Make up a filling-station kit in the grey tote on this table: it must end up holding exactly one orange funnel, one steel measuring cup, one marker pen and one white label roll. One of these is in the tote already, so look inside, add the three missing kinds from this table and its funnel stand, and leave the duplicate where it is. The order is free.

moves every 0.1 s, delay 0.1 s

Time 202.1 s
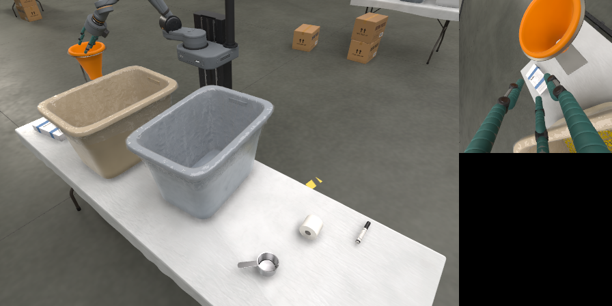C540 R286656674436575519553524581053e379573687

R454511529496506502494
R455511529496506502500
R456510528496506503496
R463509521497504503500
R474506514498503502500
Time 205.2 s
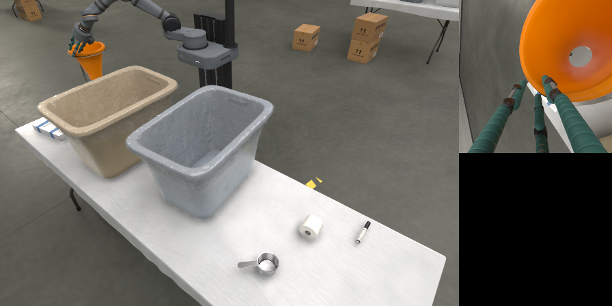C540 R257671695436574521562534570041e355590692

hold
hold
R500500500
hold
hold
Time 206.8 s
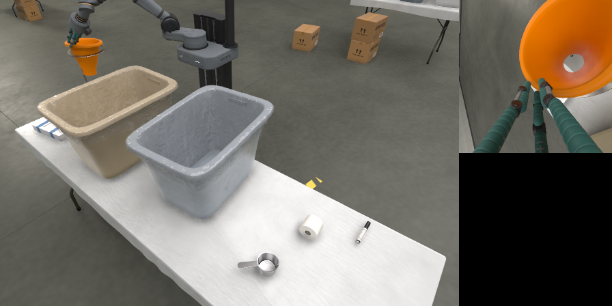C540 R257655695437575521563534570022e359584692

R499449500
R499450500
R500449499501499501500
R502450497
R510455491501499501500
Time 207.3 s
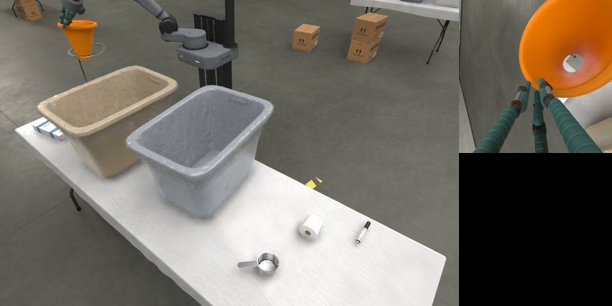C540 R258628695437575521563533570022e361580690

R518462483501498500500
R527473476501496500500
R532485472501495500500
R529494476501496499500
R521498483501498498500
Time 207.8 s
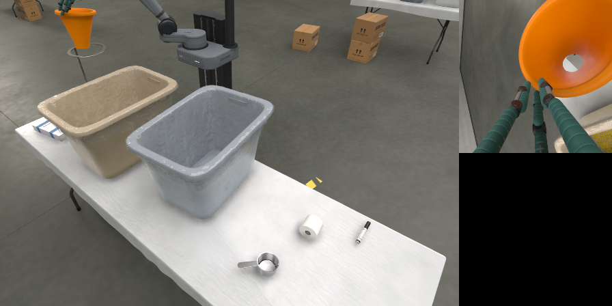C540 R268610684435574518559533574022e370574686

R509501491
Re501500503
R500501501500499500500
hold
hold
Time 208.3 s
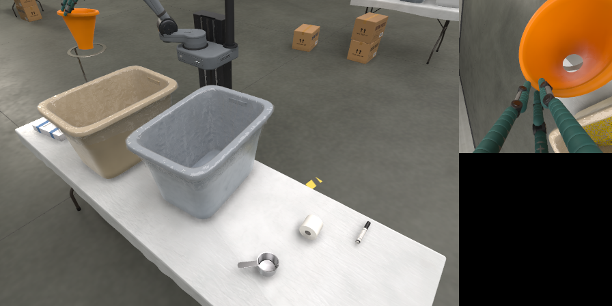C540 R274610680436575517558532575022e375572685

hold
hold
R499500499
R499500499
hold
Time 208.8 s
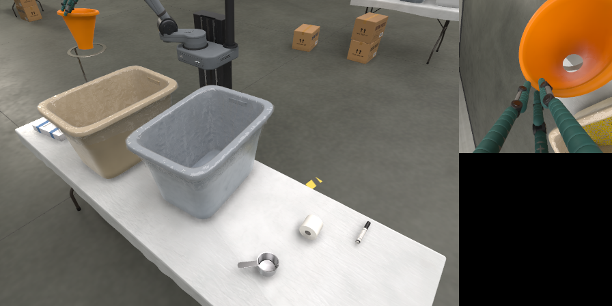C540 R274610680436575517557532575022e375572685

R500500500501500500500
hold
hold
R510499490501497500500
R521499479501494500500
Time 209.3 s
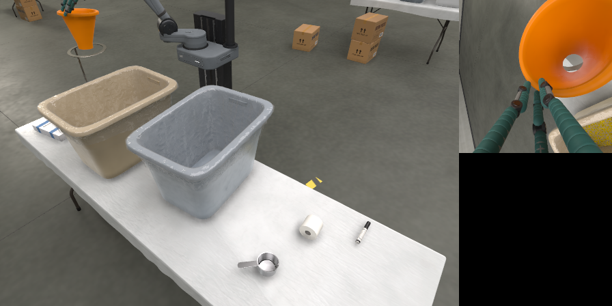C540 R274610680436575517557532575022e374572685

R532498470501492499500
R538498465501490498500
R539499462501489498500
R539501462501489498500e523494503
R539501462502489498500
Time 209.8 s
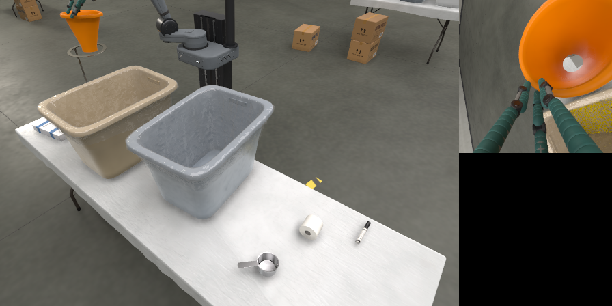C540 R290609663434575508544531584022e389567686

R539500463502489498500
R539499461501489498500
R539500461501489498500
R539500462501489498500
R539500462501489498500
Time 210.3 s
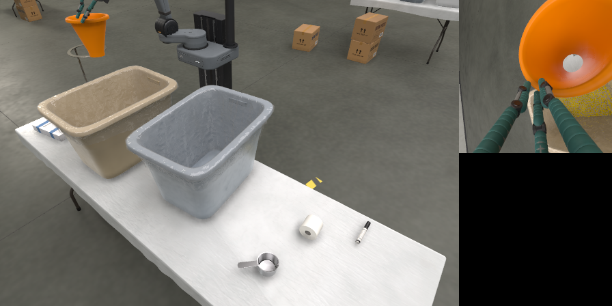C540 R311609642435576496527528592022e400565686

R539500462502489498500
R539500462502488499500
R540500462501488499500
R540500463501489499500
R540500463501489499500
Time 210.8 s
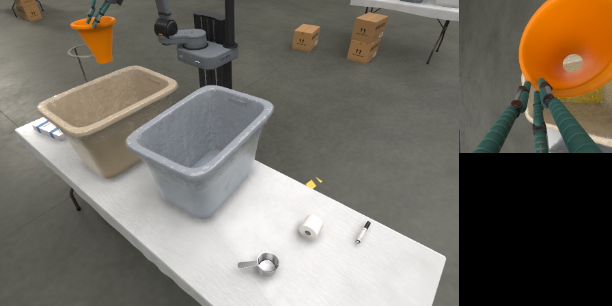C540 R332609621439577484507525596022e405564684

R540501463501489498500
R541502464502489498500
R541502465502488499500
R541501465501488499500
R542502466501489499500
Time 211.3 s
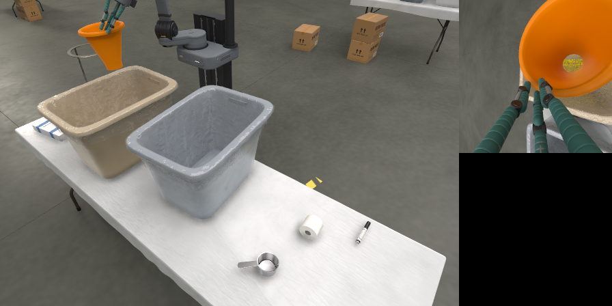C540 R354610601445579474487523596022e407564677

R542503466501489500500
R542503465500489500500
R543502466500489501500
R543503467500489501500
R543503468500489501500
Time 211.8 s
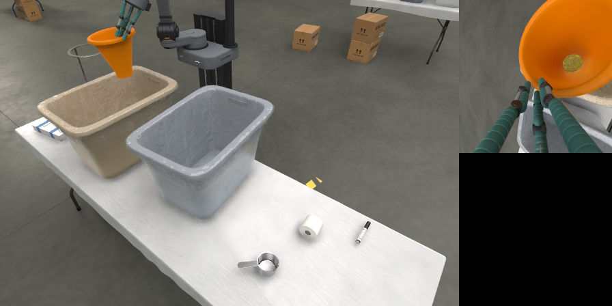C540 R377611582451580464468522592022e410564666

R543504468500489501500
R544504468499488501500
R545504469499488501500
R544504470500489502500
R544505470500489502500
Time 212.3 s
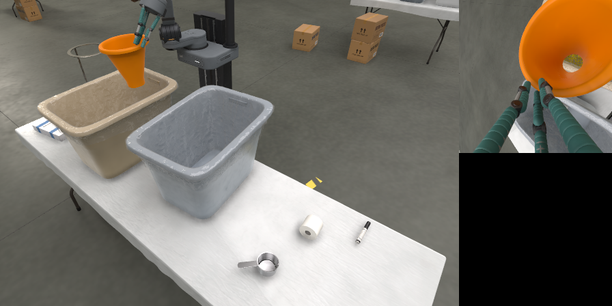C540 R401614564459579454448522583022e417565654

R545506470499489501500e515506476
R545505470499489501500
R544505471499489501500
R545505471499489501500
R546505470499489502500
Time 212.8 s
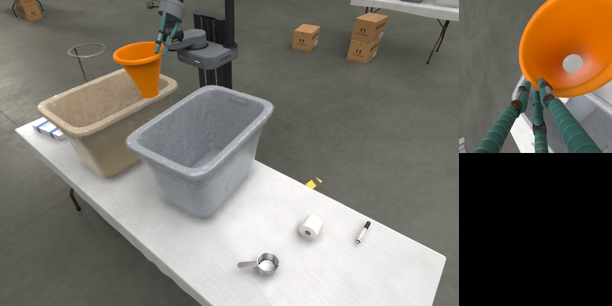C540 R426617548467578446433520571022e427568640

R546505470499489502500
R545505471499489502500
R545505471499489502500
R545505471499489501500
R545505471499488501500
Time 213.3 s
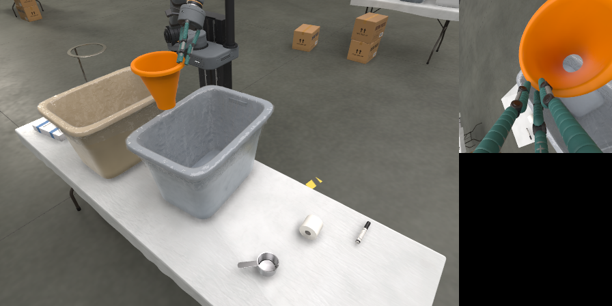C540 R451620531477577440419519556022e440574626

R545505471499489502500
R542505472499490502500
R534504477499491501500
R524502484498494501500
R510500493498497501500
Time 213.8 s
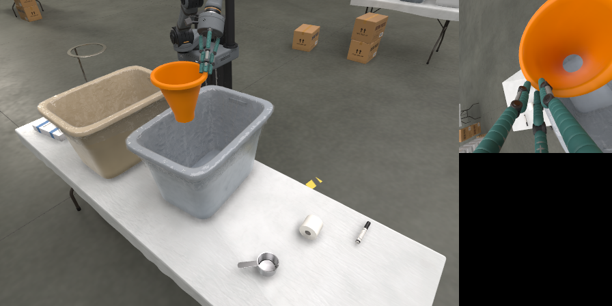C540 R474623516488577437409517539022e455582612

R502498499
hold
hold
hold
hold
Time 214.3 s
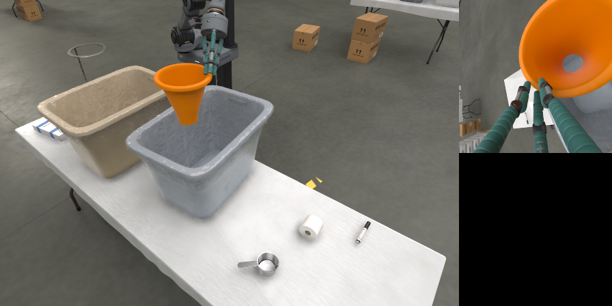C540 R477623514489576436408517536022e457583611

hold
R500499501
hold
hold
hold
R500513498e497506498
